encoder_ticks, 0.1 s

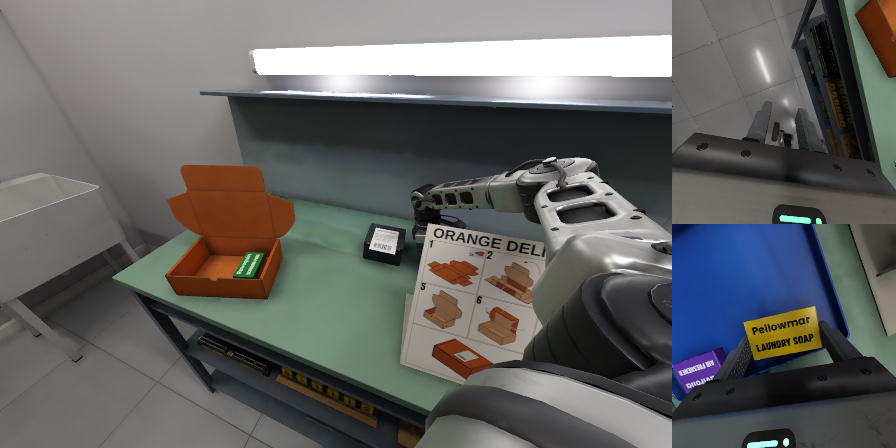R joints 89 72 -122 64 -85 77 -29, 343 -596 891, -29 -11 -95, -36 93 0, 90. L joints 135 69 -119 135 -87 81 -117, 366 249 1126, 34 0 -94, 0 -100 0, 34. Torso joints 482. Base. Head -37 34. Camera 111 -53 1373, 66 -49 -56, -60 -80 0
3065,2867,664,2775,1083,2922,1713,90,3589,2835,699,3582,1060,2967,717,34,482,0,0,2048,1632,2438

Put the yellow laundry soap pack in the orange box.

3137,2906,686,2820,1043,3003,1721,87,3589,2835,699,3582,1060,2967,717,34,482,0,0,2048,1632,2438
